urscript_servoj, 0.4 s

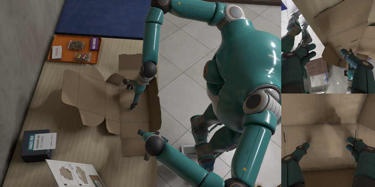R joints 114 36 -110 101 -104 58 3, 508 -46 31, 32 -5 -95, 3 -100 7, 100, tips 0 -59 146, 12 58 147, -12 58 147. L joints 56 76 -45 109 -70 66 8, 424 201 76, -7 -57 -82, 89 -40 20, 65, tips 0 42 145, 12 -40 146, -12 -41 147. Torso joints 451. Base. Camera 552 753 1171, -7 -58 -81, -100 5 4
servoj([1.9954, 0.6356, -1.9205, 1.7546, -1.8232, 1.0138, 0.0482]) # right
rq_move(53) # right
set_thumb([0.000, -0.059, 0.146]) # right
set_index([0.012, 0.058, 0.147]) # right
set_middle([-0.012, 0.058, 0.147]) # right
servoj([0.9717, 1.3249, -0.7930, 1.8969, -1.2236, 1.1455, 0.1457]) # left
rq_move(123) # left
set_thumb([0.000, 0.042, 0.145]) # left
set_index([0.012, -0.040, 0.146]) # left
set_middle([-0.012, -0.041, 0.147]) # left
set_torso([0.451])
set_base([0.000, 0.000, 0.0000])

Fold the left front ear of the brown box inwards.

servoj([1.9680, 0.6212, -1.9288, 1.7352, -1.8482, 0.9991, 0.0561]) # right
set_index([0.012, 0.057, 0.147]) # right
set_middle([-0.012, 0.057, 0.147]) # right
servoj([0.5624, 1.5143, -0.7170, 2.1998, -1.0481, 0.6368, 0.3907]) # left
set_base([0.000, 0.000, 0.0003])
